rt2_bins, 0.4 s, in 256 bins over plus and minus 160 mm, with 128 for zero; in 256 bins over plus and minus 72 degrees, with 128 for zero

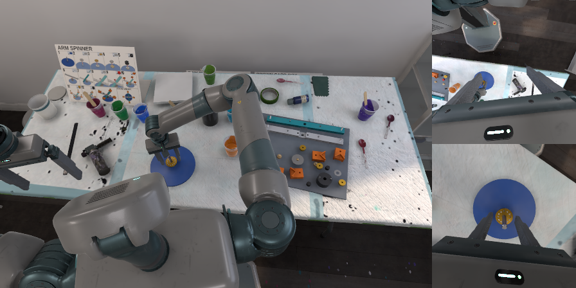R 535 34 56, 0 0 -100, -6 100 0, 64. L 303 277 484, 0 0 -100, 0 100 0, 128. Base. Camera -55 -139 1098, 51 -3 -86, -18 -98 -7

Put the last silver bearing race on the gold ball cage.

0 117 105 192 128 128 128 128 128 128 128 128 128 128 0 128 128 128
